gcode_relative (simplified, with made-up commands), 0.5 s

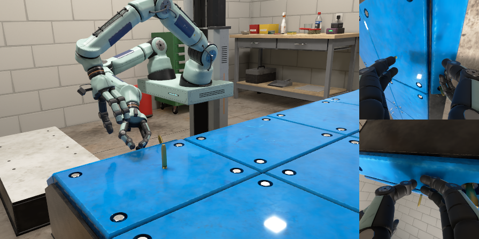R 573 416 37, 36 75 -56, -93 29 -22, 6, tips 0 -16 177, 15 11 175, -15 14 178. L 679 474 162, -7 49 -87, -1 -87 -49, 113, tips 0 68 177, 15 -68 179, -15 -67 178. Camera 1140 1493 483, -56 -78 -28, -80 59 -3

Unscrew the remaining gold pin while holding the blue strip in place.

T1 G91 G1 X0.1 Y-0.1 Z0.0 A0.0 B0.0 C0.0 S28.4
T2 G91 G1 X-4.0 Y-60.0 Z-67.0 A6.6 B0.6 C0.5 S113.2
